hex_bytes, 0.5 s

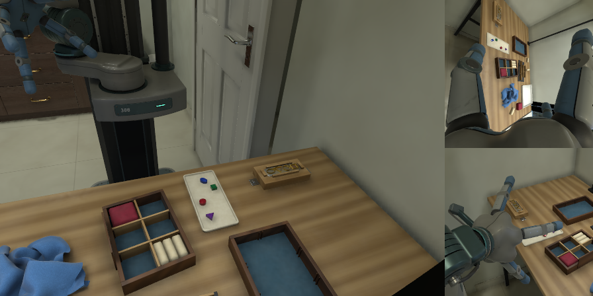R -325 194 584, 74 50 -46, -33 -33 -89, 160, tips 0 -93 158, 120 0 142, 0 93 158, -120 0 142. Camera 512, 4 59 81, 100 -6 0

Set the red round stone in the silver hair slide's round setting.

7F37D88C68187AF7F81E18008B280582C8007DB8007558047D48007DB
